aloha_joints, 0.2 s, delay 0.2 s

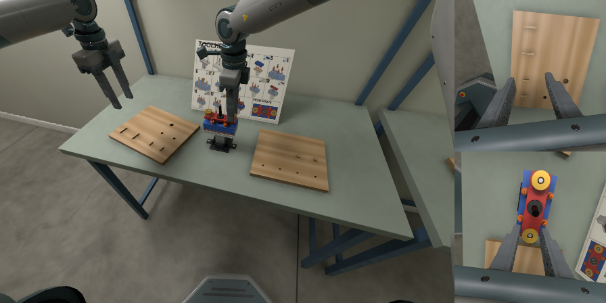R joints 124 3 -133 84 -45 61 158, 635 4 1012, 0 0 -100, 98 -22 0, 35. L joints 107 49 -100 86 101 -94 112, 656 373 1046, 0 0 -100, 97 -24 0, 52. Torso joints 677. Base. Head 2 49. Camera 134 5 1399, 65 2 -76, 3 -100 0
[1.874, 0.863, -1.742, 1.505, 1.762, -1.642, 1.959, 0.41, 2.171, 0.048, -2.325, 1.470, -0.791, 1.062, 2.756, 0.27, 0.677, 0.000, 0.000, 0.000, 0.033, 0.855]

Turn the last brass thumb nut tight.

[1.873, 0.863, -1.742, 1.505, 1.762, -1.641, 1.960, 0.41, 2.110, 0.099, -2.211, 1.471, -0.917, 1.139, 2.228, 0.27, 0.677, 0.000, 0.000, 0.000, 0.033, 0.855]
